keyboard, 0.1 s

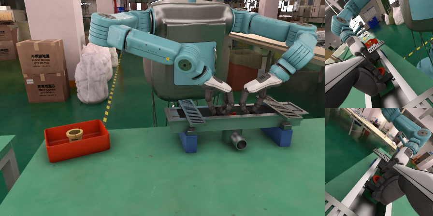R 186 323 797, 5 99 9, 99 -6 10, 12, tips 14 33 124, 19 59 125, 4 60 125. L 299 323 810, -5 99 13, 99 3 14, 11, tips 15 -34 124, 20 -60 125, 3 -61 125. Base. Camera 438, 0 36 93, 100 1 0

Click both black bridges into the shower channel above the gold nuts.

R> thumb -1 -1 0 index -1 1 0 middle 0 2 0 L> thumb 1 1 0 index 0 -1 0 middle 1 -1 0
